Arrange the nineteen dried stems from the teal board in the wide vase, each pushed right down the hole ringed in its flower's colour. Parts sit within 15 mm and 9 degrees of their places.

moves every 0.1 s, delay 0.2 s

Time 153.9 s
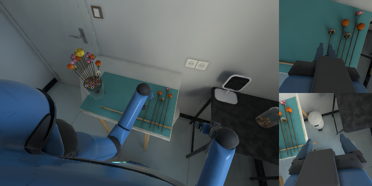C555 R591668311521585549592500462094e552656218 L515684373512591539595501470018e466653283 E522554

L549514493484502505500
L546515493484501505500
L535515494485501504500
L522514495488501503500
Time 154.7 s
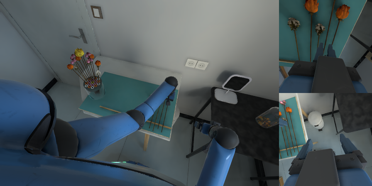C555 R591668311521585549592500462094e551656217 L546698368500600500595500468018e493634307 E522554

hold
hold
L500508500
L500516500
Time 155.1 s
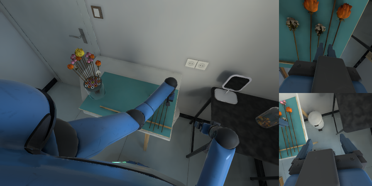C555 R591668311521585549592500462094e552656218 L546699368500600500595500468018e493634308 E522554

L501517500
L501514500501500499500
hold
L500502499
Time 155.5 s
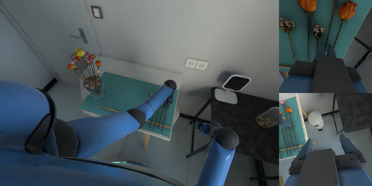C555 R591668311521585549592500462094e552656218 L546705368500600500595500468018e494633309 E522554

hold
L500500500500500500482
hold
hold
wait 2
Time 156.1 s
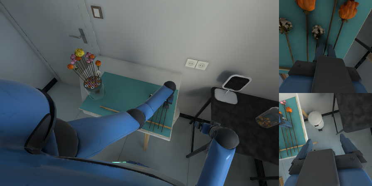C555 R591668311521585549592500462094e552656218 L546707368501600501595500468018e494633308 E522554

hold
hold
hold
L499489500501500500500
L497477501503500499500
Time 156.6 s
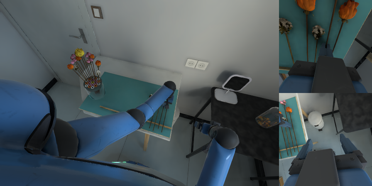C555 R591668311521585549592500462094e552656218 L546707368501600501595500468004e494633308 E522554

L489470502508500498500
L479465503512500497500
L470463504514500496500
L462463505515500496500
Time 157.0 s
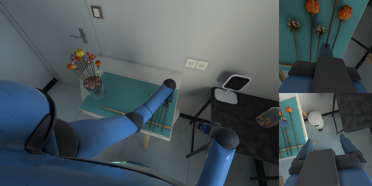C555 R591668311520585549592500462094e552656217 L544698368503600507595500468004e490638304 E522554

L457465505516500496500
L455467505517499497500
L455468505516499497500
L454468505516500496500
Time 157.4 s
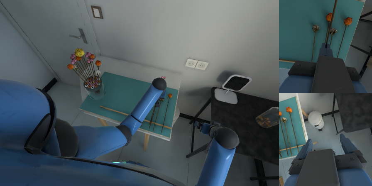C555 R591668311520585549592500462094e552656218 L529681370510595530595500468004e476648292 E522554

L453468504516500496500
L453468504517499496500
L453469504517499496500
L453469504516499496500
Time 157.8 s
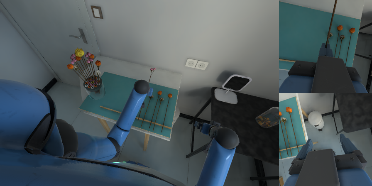C555 R591668311520585549592500462094e552656218 L509667372515584552595502468004e464654280 E522554

L453469505516499496500
L453469505516500496500
L452469504516500496500
L452469505516499496500
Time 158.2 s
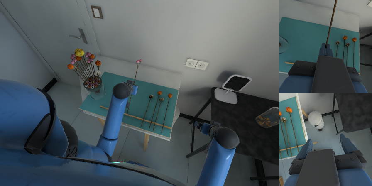C555 R591668311520585549592500462094e552656218 L488653374520568571595503470004e456656268 E522554

L452470505515499496500
L452471505515499496500
L452472507516499496500
L451472508516499496500
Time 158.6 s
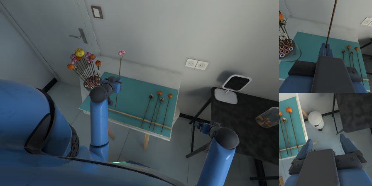C555 R591668311520585549592500462094e552656218 L467639376524548585596504471004e454656260 E522554

L451474509515499496500
L451476510515499496500
L450479512515499496500
L450481514516499496500
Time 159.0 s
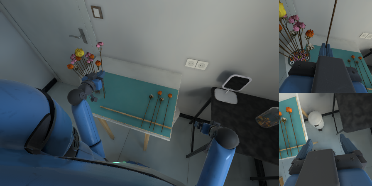C555 R591668311520585549592500462094e552656218 L445627380526525593596504472004e454656263 E522554

L456488517515499496500
L464496518512499496500
L477503514508500498500
L491508509504500499500
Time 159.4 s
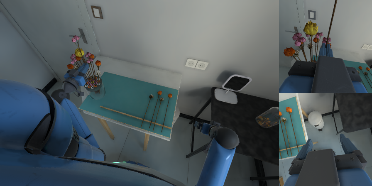C555 R591668311520585549592500462094e552656218 L423619386526501597596505474004e449655271 E522554

L498507504502499499500
hold
hold
hold
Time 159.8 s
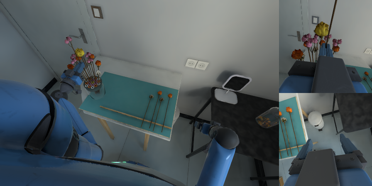C555 R591668311521585549592500462094e552656217 L417621391525492596597504475004e446655274 E522554

L501505501
L501511501499501500500
L501513501
L500514501
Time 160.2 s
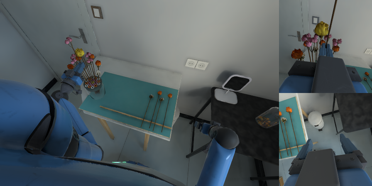C555 R591668311521585549592500462094e552656218 L417622391525492596597504475004e447655274 E522554

L500519502
L500526502
L499532503
L499536503
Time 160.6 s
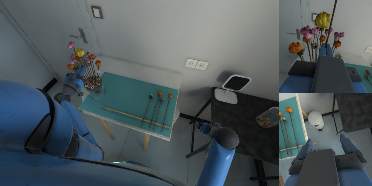C555 R591668311521585549592500462094e552656218 L417629392526492596597504474004e447655273 E522554

L499538503
L499538503
L500532502
L500525502
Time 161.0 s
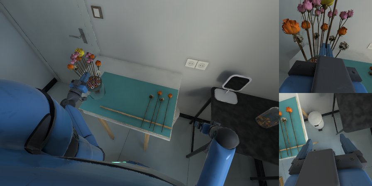C555 R591668311521585549592500462094e552656218 L417645393526492596597504474004e448655272 E522554

L500517502
L500510501
L500504500
L500502500
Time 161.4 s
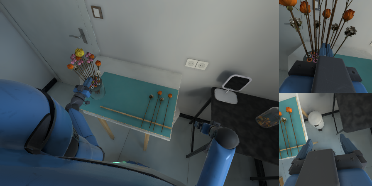C555 R591668311521585549592500462094e552656218 L417657394526492596597504474004e448655272 E522554

hold
hold
L500500501
hold
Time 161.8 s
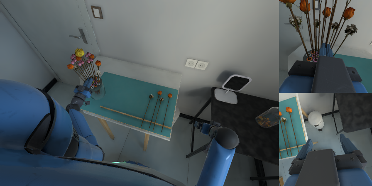C555 R591668312520585549592500462094e552656218 L417658394526492596597504474004e447655273 E522554

L500501500500500500500
hold
L500500500
hold
hold
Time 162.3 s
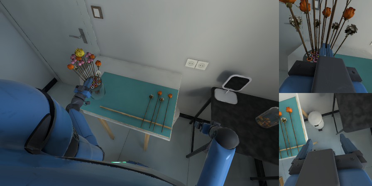C555 R591668311521585549592500462094e552656218 L417658394526492596597504474004e448655273 E522554

hold
L500500500500500500510
L500500500500500500509
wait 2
L499500498500500500504
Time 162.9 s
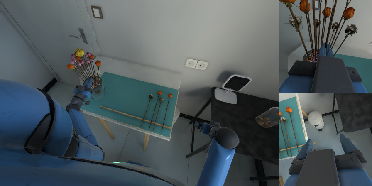C555 R591668311521585549592500462094e552656218 L417658394526492596597504474010e448655273 E522554

L497501490
L499503483498500500500
L509507483492500502500
L522510486486500504500
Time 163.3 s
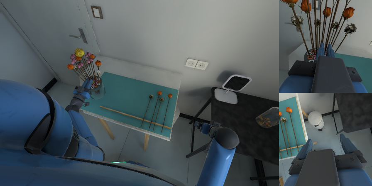C555 R591668311521585549592500462094e552656217 L416658391526493596597504474013e448655271 E522554

L535511490483501504500
L543512493482501505500
L547514495482500505500
L549514496483500505500
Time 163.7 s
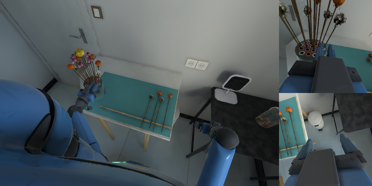C555 R591668311521585549592500462094e552656218 L428663386526515595596504473018e454656263 E522554

L550514495483500505500
L550514495482501505500
L550514495482501504500
L549514495482500504500
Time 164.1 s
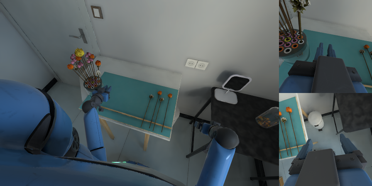C555 R591668311521585549592500462094e552656218 L450669383524542588596504472018e457655256 E522554

L549514494482500505500
L549513494482500505500
L549513493482500505500
L549513493482501505500
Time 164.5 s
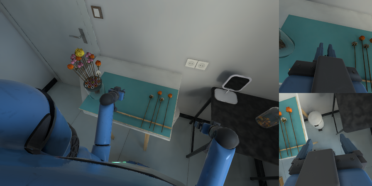C555 R591668311521585549592500462094e552656218 L472675381520566573596504471018e454656259 E522554

L549513493482501504500
L549513493482500504500
L549514493481500505500
L548513493481501505500
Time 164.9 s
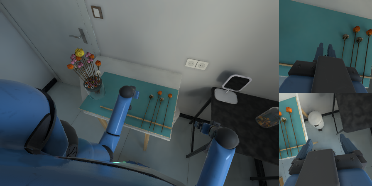C555 R591668311521585549592500462094e552656218 L494681378514584552595503470018e458655273 E522554

L547513494482501504500
L547514494482501504500
L545515493482500504500
L540516494483500504500
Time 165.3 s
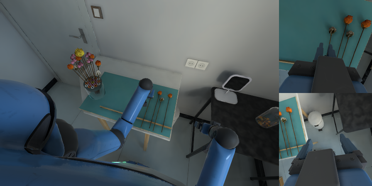C555 R591668311521585549592500462094e552656218 L516688375507596527595502469018e470650290 E522554

L529516496486501503500
L518515497490500502500
L508514498494500501500
L501512499
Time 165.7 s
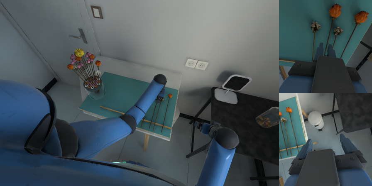C555 R591668311521585549592500462094e551656217 L531695372501600503595500468018e483641304 E522554

L499507499
hold
hold
hold
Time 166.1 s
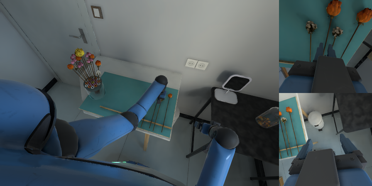C555 R591668311521585549592500462094e552656218 L533699372500600500595500468018e486638307 E522554

L500508500
L500515500
L500516500
L501514500
L500508499
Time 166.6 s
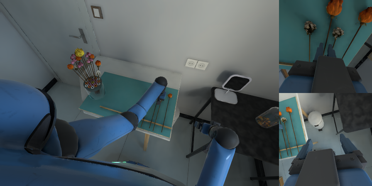C555 R591668311521585549592500462094e552656218 L533703372500600500595500468018e486638307 E522554

L500502500
hold
L500499500501500500482
hold
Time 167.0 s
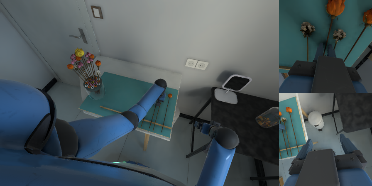C555 R591668311521585549592500462094e552656218 L533707372500600500595500468018e486638308 E522554

hold
hold
hold
hold
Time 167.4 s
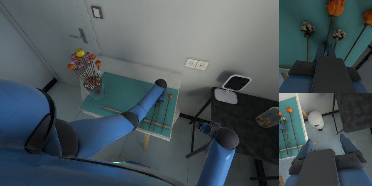C555 R591668311521585549592500462094e552656218 L533707372500600501595500468010e486638307 E522554

hold
hold
L499490500501500500500
L498479500503500499500
L491468502508501498500
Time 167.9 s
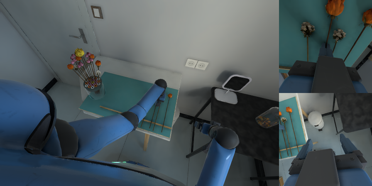C555 R591668311521585549592500462094e552656218 L533706372500600501595500468004e486638307 E522554

L482461504513501498500
L473459504516501497500
L466460504517501496500
L463461504518500496500
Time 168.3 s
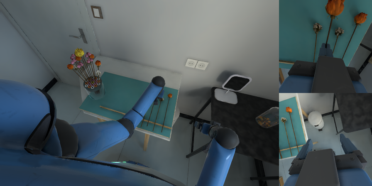C555 R591668311520585549592500462094e552656218 L527691373504599516595502467004e481644300 E522554

L462463505518500497500
L460464505517501497500
L459464505518501497500
L459464505518500497500
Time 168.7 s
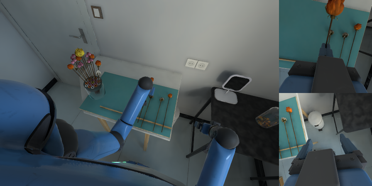C555 R591668311520585549592500462094e552656218 L511674375510590541594504467004e469651288 E522554

L459464505518500496500
L458464505518501496500
L458465505518501496500
L458465505518500496500
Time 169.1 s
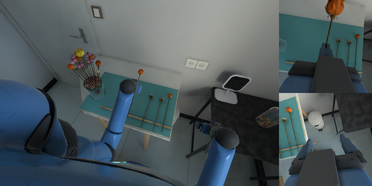C555 R591668311520585549592500462094e552656218 L493658377516575564594507468004e460655277 E522554

L457465505518500497500
L456466504518500497500
L456467504518500496500
L456467504518500496500
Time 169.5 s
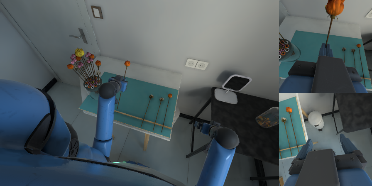C555 R591668311520585549592500462094e552656218 L474642379521555581594510469004e455656267 E522554

L455468504518500496500
L455471504518500496500
L454474505518500496500
L455477506518500496500
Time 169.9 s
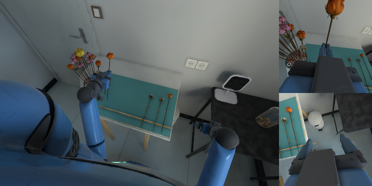C555 R591668311520585549592500462094e552656218 L454628381524529593595512471004e454656262 E522554

L457480506518501496500
L464486507516501497500
L473494508513500497500
L485501507508499498500
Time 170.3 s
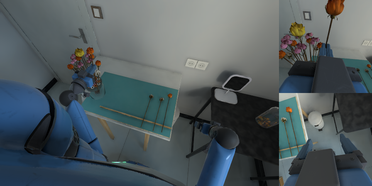C555 R591668311520585549592500462094e552656218 L434618383527501596595514474004e453656265 E522554

L494506504504499499500
L499505502
hold
hold
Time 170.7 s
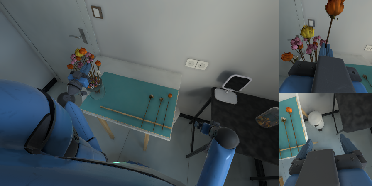C555 R591668311521585549592500462094e552656218 L428619386526490596596515476004e452656267 E522554

hold
L499505500
L499510501501501500500
L499512502
L499514502
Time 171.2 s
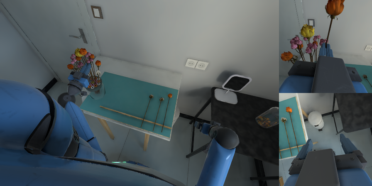C555 R591668311521585549592500462094e552656218 L428620386526490596596515476004e452656266 E522554

L498520502
L497526503
L496533504
L495536505
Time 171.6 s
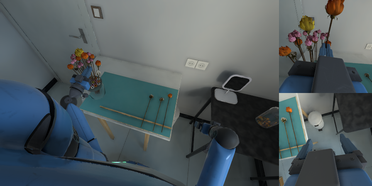C555 R591668311521585549592500462094e552656218 L428627387527489596596515475004e453656266 E522554

L495537505
L496536505
L496531504
L497524503
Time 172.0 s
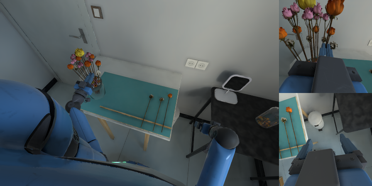C555 R591668311521585549592500462094e552656218 L426643389527489596596515475004e453656266 E522554

L498517502
L499511501
hold
L500502500499500500500
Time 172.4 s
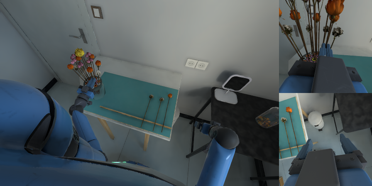C555 R591668311521585549592500462094e552656218 L424654390527489596596515475004e452656267 E522554

hold
hold
L500500501500500500500
hold
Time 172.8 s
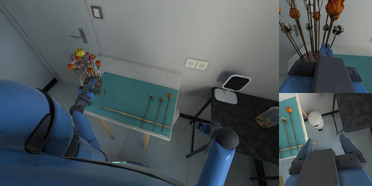C555 R591668311520585549592500462094e552656218 L424655391527489596596515475004e451656268 E522554

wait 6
L500500500500500500510
L500500500500500500509
hold
hold
L500499500500500500505
L498501494
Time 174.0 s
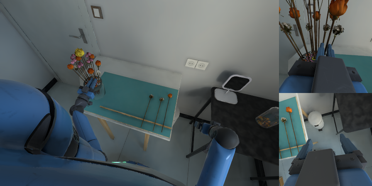C555 R591668311521585549592500462094e552656218 L424655391527489596596515475013e452656267 E522554

L496503484499500500500
L500506481494500501500
L509509485488500502500
L518511491484499503500
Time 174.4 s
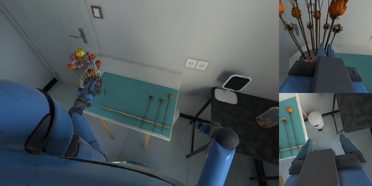C555 R591668311521585549592500462094e552656217 L423656386527492596596515475016e453656265 E522554

L527512498482499504500
L533513502482499504500
L536514503482499504500
L539515502482500504500
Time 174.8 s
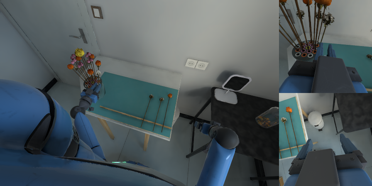C555 R591668311521585549592500462094e552656218 L433661384525517595595513472018e457656259 E522554

L541515501482500504500
L543515500481499504500
L543515499481499504500
L544515497482499504500
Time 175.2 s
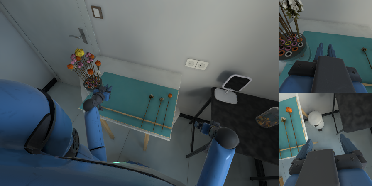C555 R591668311521585549592500462094e552656218 L451668384523544587595511470018e456656256 E522554

L545515496482499504500
L545516495481500504500
L545516494481500504500
L545515493482499504500
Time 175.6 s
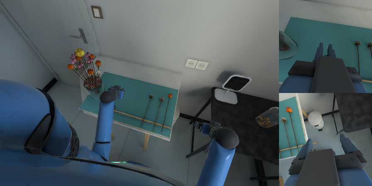C555 R591668311521585549592500462094e552656218 L471675383517568571595509469018e454656262 E522554

L544515493482499504500
L543514493481500504500
L542514492481500504500
L540515492482500503500
